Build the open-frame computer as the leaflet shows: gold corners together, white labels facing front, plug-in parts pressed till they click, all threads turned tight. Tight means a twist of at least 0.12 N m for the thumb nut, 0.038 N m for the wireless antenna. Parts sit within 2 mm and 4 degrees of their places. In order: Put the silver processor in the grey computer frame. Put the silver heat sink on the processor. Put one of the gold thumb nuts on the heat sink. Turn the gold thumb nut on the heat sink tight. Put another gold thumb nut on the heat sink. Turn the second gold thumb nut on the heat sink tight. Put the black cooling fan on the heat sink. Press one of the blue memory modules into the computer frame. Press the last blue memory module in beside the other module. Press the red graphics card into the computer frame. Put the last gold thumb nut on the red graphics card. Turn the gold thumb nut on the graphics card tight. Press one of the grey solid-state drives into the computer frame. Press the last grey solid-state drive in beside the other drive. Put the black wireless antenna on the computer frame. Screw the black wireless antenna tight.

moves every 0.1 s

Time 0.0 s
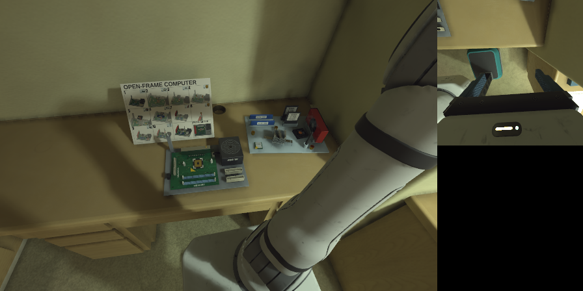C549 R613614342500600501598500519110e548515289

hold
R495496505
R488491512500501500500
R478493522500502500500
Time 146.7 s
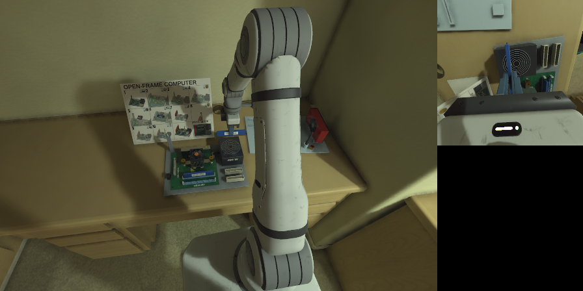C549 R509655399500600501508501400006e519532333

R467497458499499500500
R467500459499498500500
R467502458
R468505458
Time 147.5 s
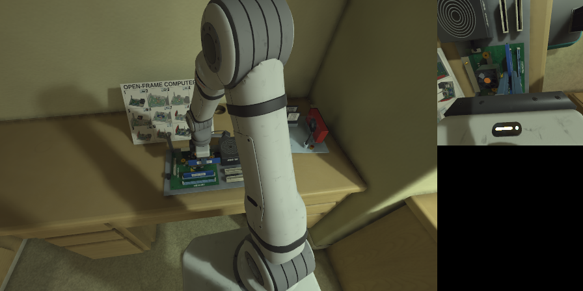C549 R481661363500600501511501401006e505525318

R483531478
R491530488
R496523495
R499514499
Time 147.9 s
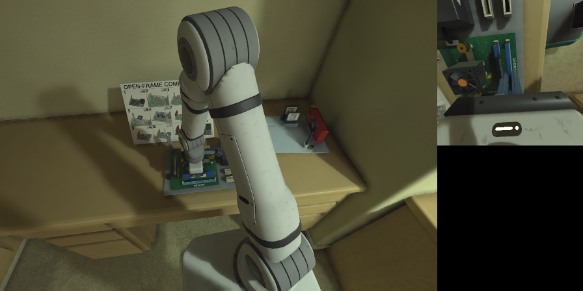C549 R476674356500600501512501401006e497531323

R500505500
R500501500500499500500
R500500500
hold
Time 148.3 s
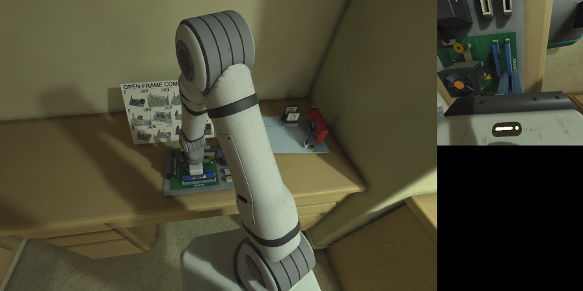C549 R476675357500600501512501401006e496532325

hold
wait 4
R500502500
R500505500
R499506500
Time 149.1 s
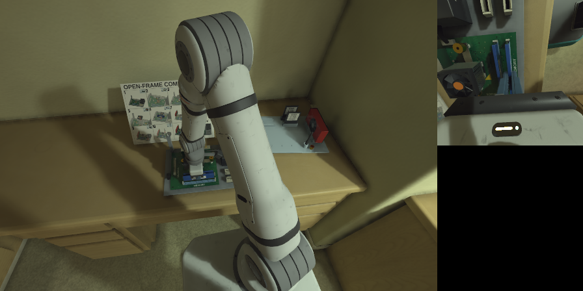C549 R476676357500600501512501401006e496533326

R499505500
R500506500
R501507500
hold
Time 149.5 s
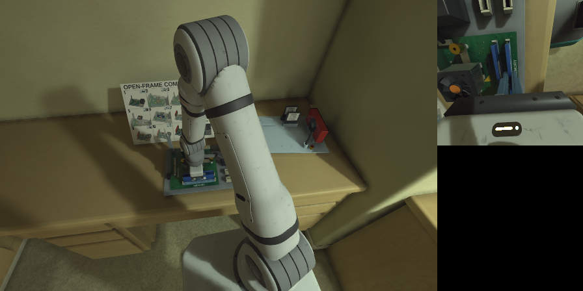C549 R476679357500600501512501401006e494534327

hold
R500501499
hold
R500502499
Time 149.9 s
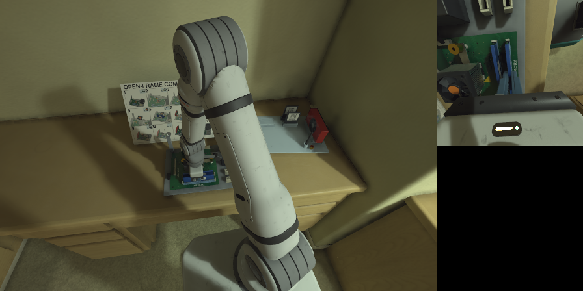C549 R476679357500600501512501401006e494534327

R500505499
R500508499
R500509500
R500511500
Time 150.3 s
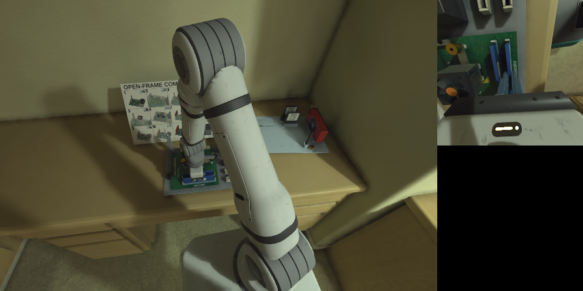C549 R476681357500600501512501401006e493535329

R500514500
R500515500
R500512500
hold
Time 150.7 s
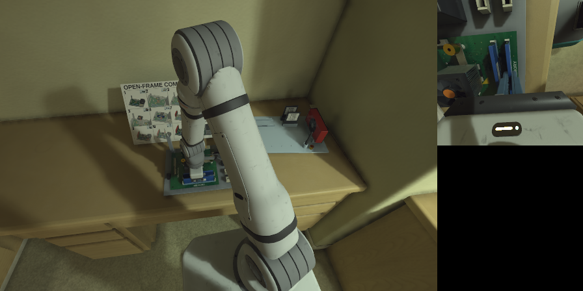C549 R475682357500600501512501401006e493536330

hold
R500507500
R500503500
R500500500
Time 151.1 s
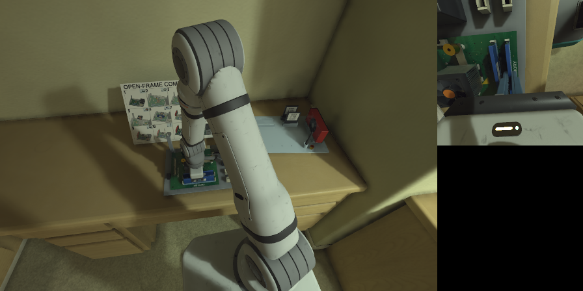C549 R476682357500600501512501401006e493536329

R500497500
hold
hold
R500498500500500500511
R500499500
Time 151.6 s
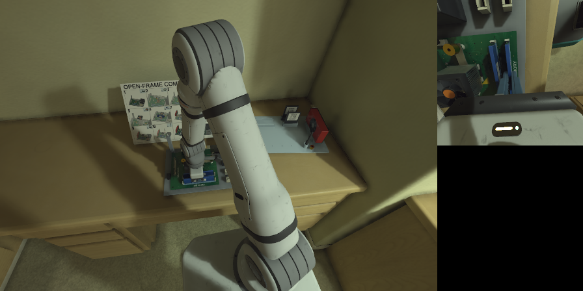C549 R476682356500600500512500401006e493536329

hold
hold
hold
R500490500
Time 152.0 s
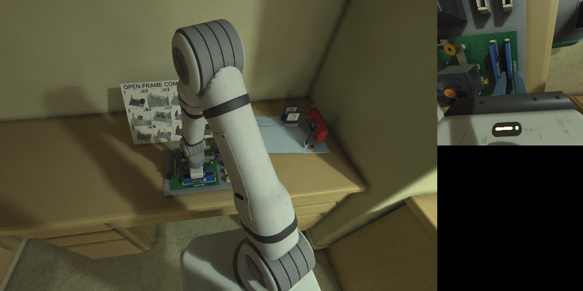C549 R476681357500600500512500401017e493536329

R502478501
R509466504500498500500
R518460508500495500500
R529462513500490500500
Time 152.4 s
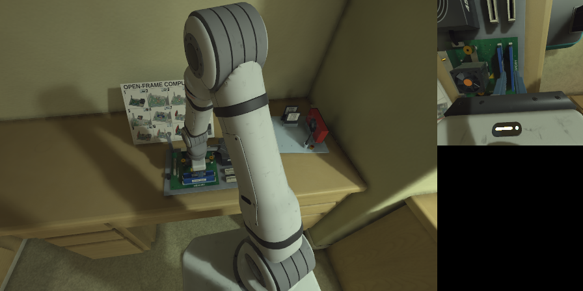C549 R480668358500600501516501401017e502527321

R537468517499487500535
R542475521499487500500
R545480522500487500500
R547484522500486499500
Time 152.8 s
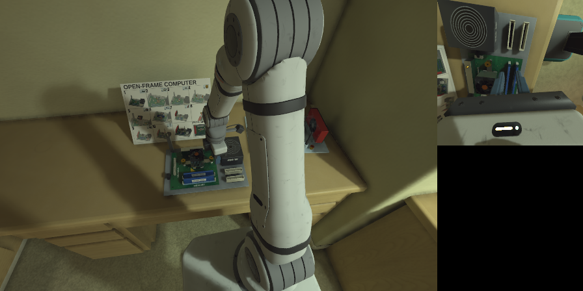C549 R497656367499600500535500406029e515522316

R547486523500486499500
R547489524500487499500
R548491523500487499500
R549492523500487500500
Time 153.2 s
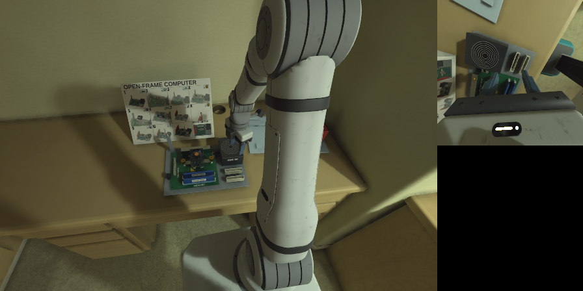C549 R517651377499600500553500415052e524522317

R549494523500488500500
R549495524500488499500
R548496524500487499500
R548497523500487499500
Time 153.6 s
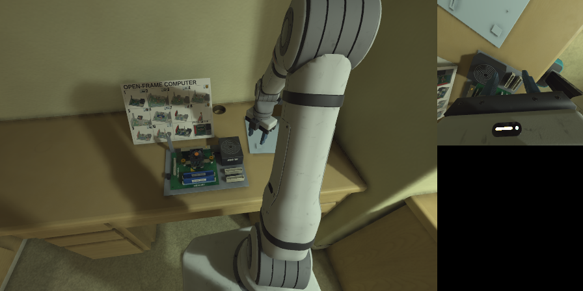C549 R539648387499600500568500427052e533524322

R549498523500488499500
R549499524500488500500
R549499524500488500500
R549500523500488499500
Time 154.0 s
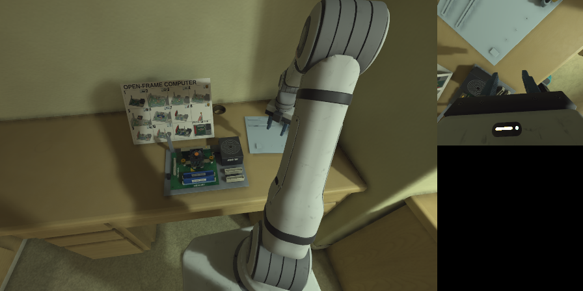C549 R560647397499600500581501441052e543529328

R548501523501487499500
R548502523501487500500
R549503523500488500500
R548504523500488499500
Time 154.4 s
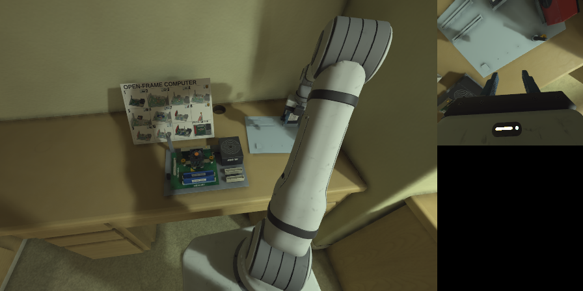C549 R581648407499600500591501458052e554538336

R548505523500487499500
R548506523500487500500
R548507523500486500500
R547509523501486499500
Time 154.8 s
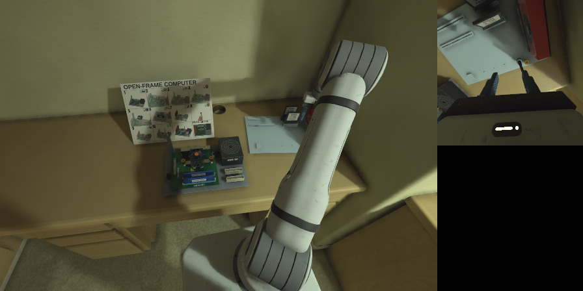C549 R602651418499600499597501477052e565551344

R546512522501486499500
R543515520500486500500
R536518517500487500500
R524518511501492499500
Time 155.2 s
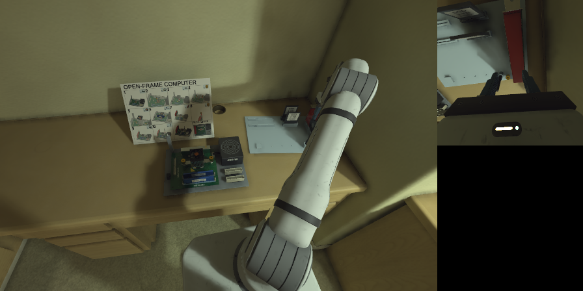C549 R620657426499600499600501498052e575569351

R513515506501496499500
R505508503
hold
R500500500
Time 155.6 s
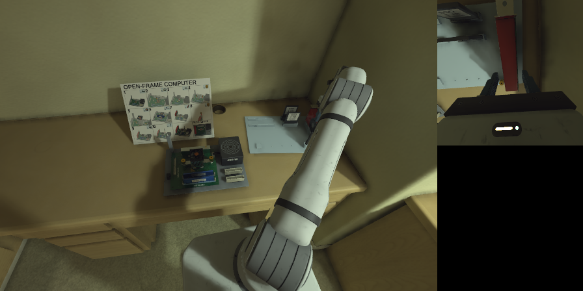C549 R624661428500600500600500502052e578575352

hold
hold
hold
hold
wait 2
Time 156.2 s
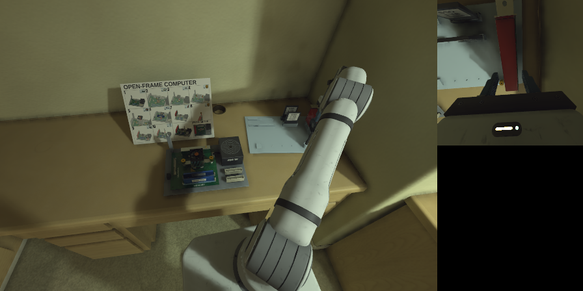C549 R624661428500600500600500501052e578575352

R500509500
R500518500
R499522500
R499520500
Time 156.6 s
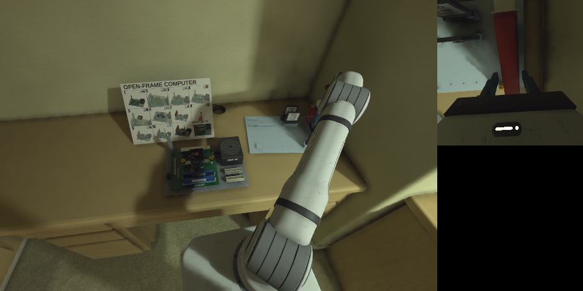C549 R624668428500600500600500501052e578578353

R500515499
R500510500
hold
R500501500
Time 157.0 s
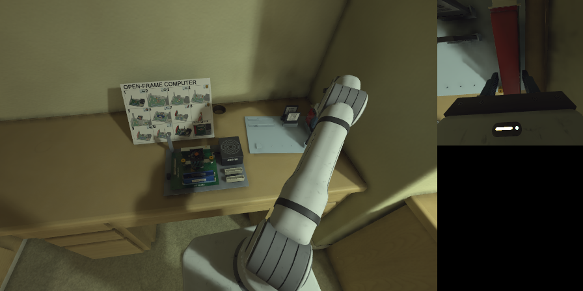C549 R624672428500600500600500501052e579580354

R500499499500500500460
R500499499500500500460
R500499500500500500460
R500500500500500500460
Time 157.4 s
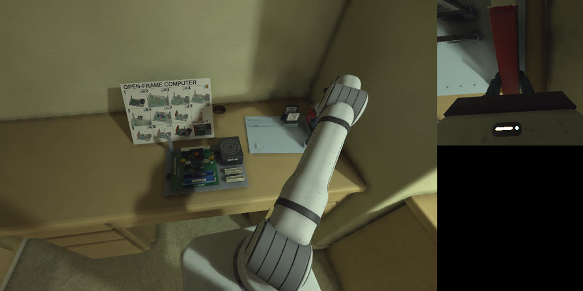C549 R624672428500600500600500501036e579580354

hold
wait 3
R500492500
R500483500
R500473501
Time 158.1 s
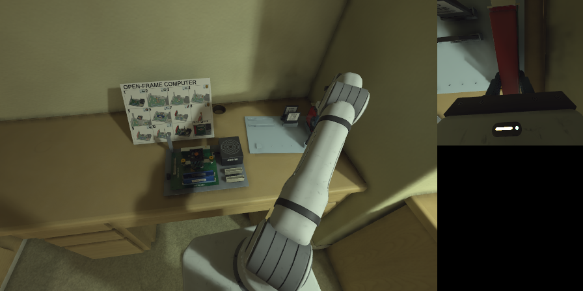C549 R624668428500600500600500501036e578578353

R500467500
R497459499
R491453497
R480452494
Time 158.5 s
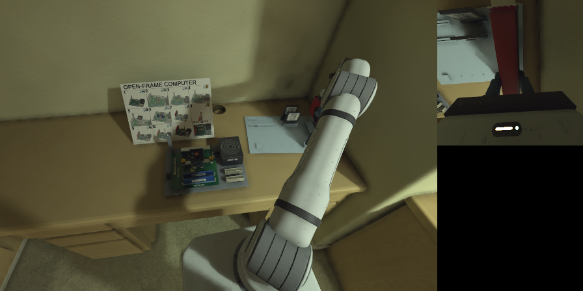C549 R621650427500600500600500501036e576569351

R471457491
R463463488500499500500
R458468487
R454474486500499501500
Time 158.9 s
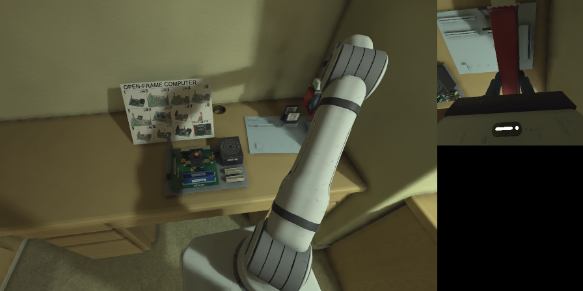C549 R604635422500600500600500502036e566551344

R452478485
R451482484500499500500
R450484484
R449487484500499501500
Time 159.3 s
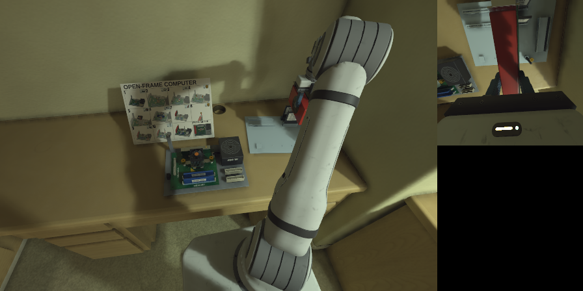C549 R583628415500600500600500504036e554537335

R449489484500499501500
R449490484500499500500
R449491484
R449493484500499501500
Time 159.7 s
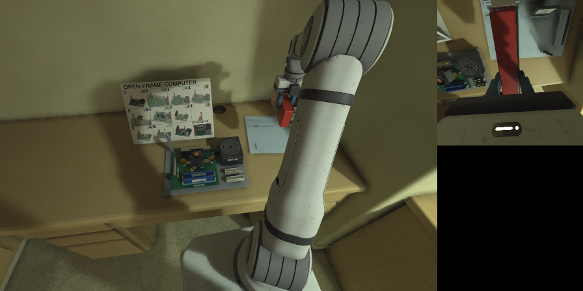C549 R561625408500600500600500505036e542528327

R449494484
R448495484500499500500
R448496484501499500500
R449498484
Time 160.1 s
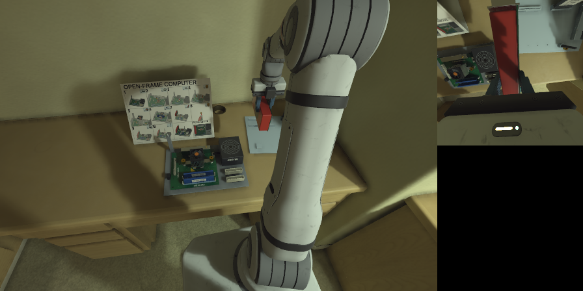C549 R538624401500600501600500506036e533523319

R449498484500499501500
R448499484
R448500484500499500500
R449501484
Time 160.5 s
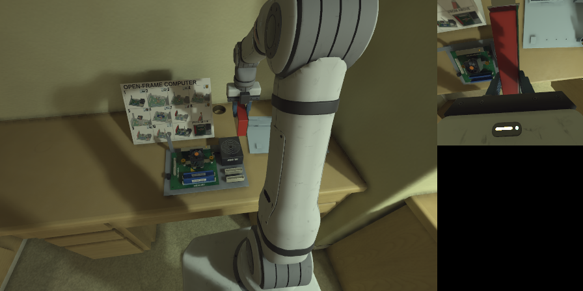C549 R515624394500600500600500508036e525520314

R449501484500499501500
R449502485
R449503484501499501500
R449504484
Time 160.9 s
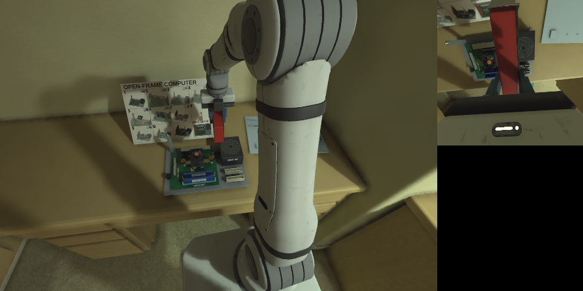C549 R493626386500600500600500509036e518519311

R449505484500499500500
R449506485
R448507485500499501500
R449509485
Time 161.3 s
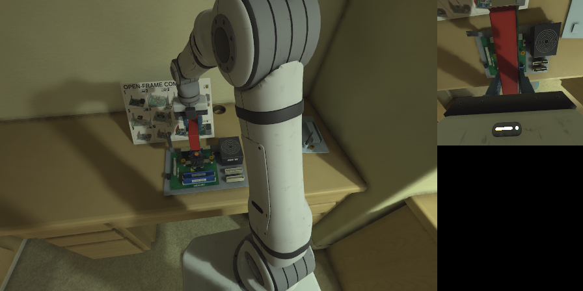C549 R471629379500600500599500510036e510521310

R450511485501499500500
R450513485
R451516485500499501500
R458523487500499501500
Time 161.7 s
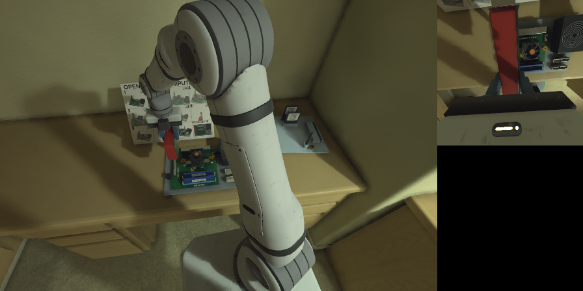C549 R450636373500600500599500511036e499524312

R467533490500499501500
R481542495
R494546499
R501542501
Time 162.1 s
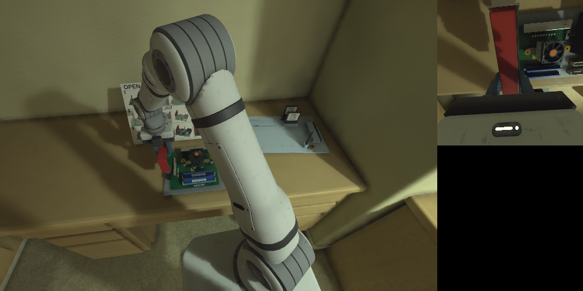C549 R443655371499600500599501512036e489532319

R501533501
R501521500
R501511500
R501504500
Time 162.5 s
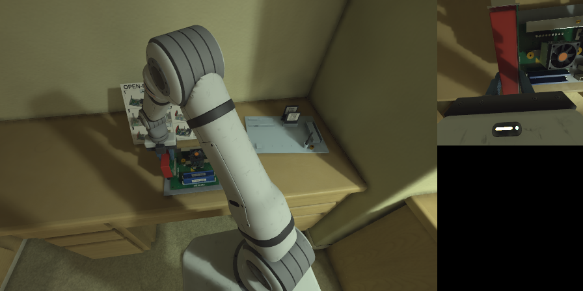C549 R443663371499600500599501512036e485536323

R500500500
hold
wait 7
R500501498501499500500
R499504497
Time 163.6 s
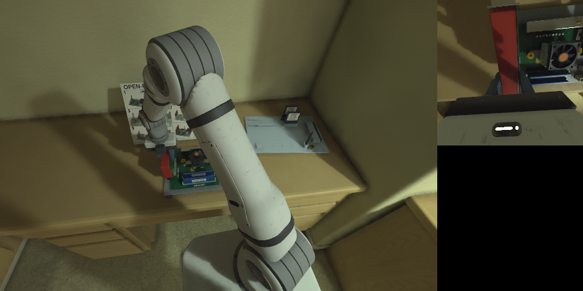C549 R443664371499600500599501513036e485537323

R499505498
R500505499
R501504500
R500504500
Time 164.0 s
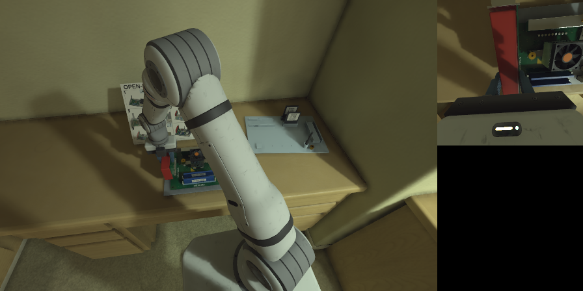C549 R443666370499600501599501513036e484538324

R500505500
R500505500
hold
hold
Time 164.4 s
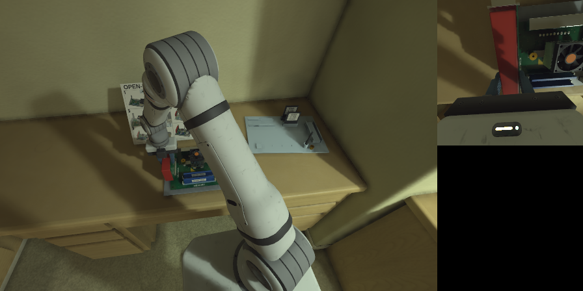C549 R443669370499600500599501513036e483539325

R500499500
hold
R500499500
R500502500
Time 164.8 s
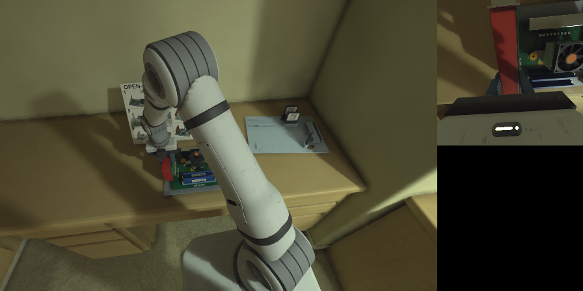C549 R443669370499600500599501513036e483539325

R500505500
R500507500
R500510501
R500513501
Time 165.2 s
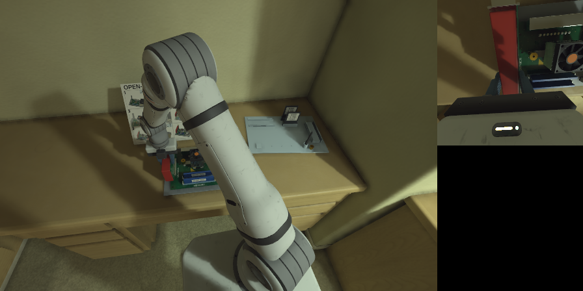C549 R442670371499600501599500513036e482540326

R500514501
R500515500
hold
hold
R500509500
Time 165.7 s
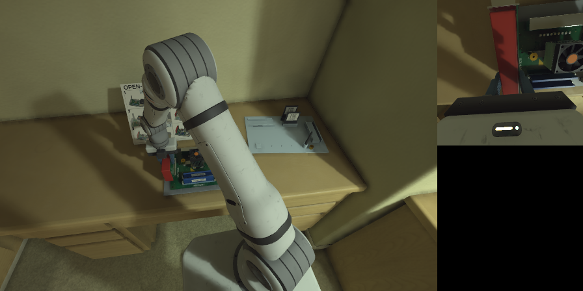C549 R442669371499600501599501512036e482540327

R500504500
R500500500
R500497500
R500496500
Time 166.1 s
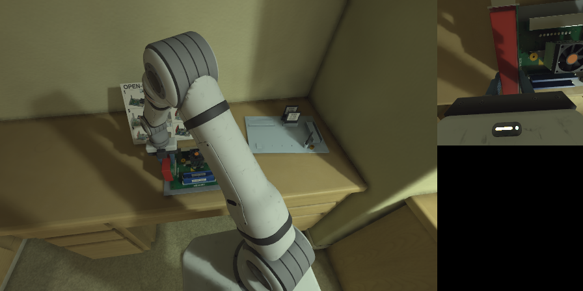C549 R443669370499600500599501512036e483539325

hold
hold
R500498500500499500510
R500499500500499500509
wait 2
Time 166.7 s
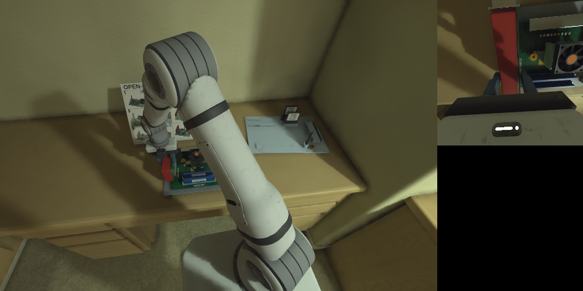C549 R443669370499600501599501513045e483539326

hold
hold
hold
R500490500
R501477500
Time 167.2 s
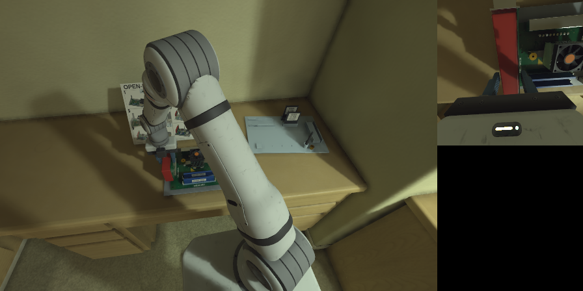C549 R443666370499600500599501513045e483538325

R503465500
R506460501500501500500
R516465503500508499500
R527474505500514499486
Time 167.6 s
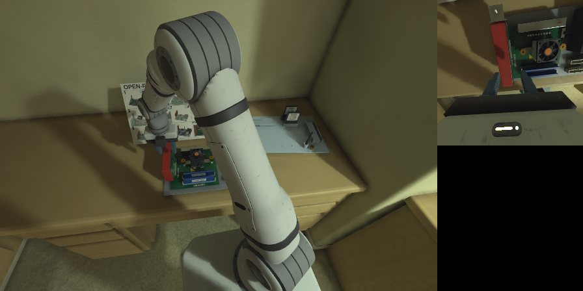C549 R448651371500600501600500505045e491531319

R535482507500517500500
R538486508500519500500
R541489508500519500500
R543491509500519500500
